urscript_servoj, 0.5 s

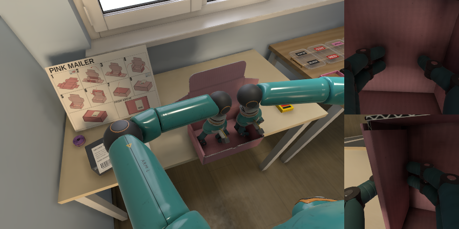R joints 98 36 -73 95 71 -102 -19, 486 -73 34, 4 -28 -96, -14 95 -28, 17, tips 0 -19 145, 12 14 147, -12 15 146. L joints 96 49 -75 104 78 -82 -5, 476 86 19, 1 0 -100, -15 99 0, 45, tips 0 32 146, 12 -31 146, -12 -31 146. Torso joints 381. Base. Camera 140 255 657, 62 -4 -78, -16 -98 -8
servoj([1.7069, 0.6276, -1.2743, 1.6567, 1.2452, -1.7849, -0.3286]) # right
rq_move(221) # right
set_thumb([0.000, -0.019, 0.145]) # right
set_index([0.012, 0.014, 0.147]) # right
set_middle([-0.012, 0.015, 0.146]) # right
servoj([1.6709, 0.8592, -1.3126, 1.8180, 1.3529, -1.4386, -0.0833]) # left
rq_move(163) # left
set_thumb([0.000, 0.032, 0.146]) # left
set_index([0.012, -0.031, 0.146]) # left
set_middle([-0.012, -0.031, 0.146]) # left
set_torso([0.381])
set_base([0.000, 0.000, 0.0000])

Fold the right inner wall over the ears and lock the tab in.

servoj([1.7522, 0.6191, -1.3367, 1.6369, 1.2758, -1.7617, -0.3147]) # right
rq_move(247) # right
set_thumb([0.000, -0.010, 0.142]) # right
set_index([0.012, 0.004, 0.144]) # right
set_middle([-0.012, 0.005, 0.144]) # right
servoj([1.6563, 0.8595, -1.3196, 1.8150, 1.3392, -1.4207, -0.0855]) # left
set_thumb([0.000, 0.031, 0.146]) # left
set_index([0.012, -0.033, 0.148]) # left
set_middle([-0.012, -0.031, 0.147]) # left
set_torso([0.379])
set_base([0.000, 0.000, 0.0001])
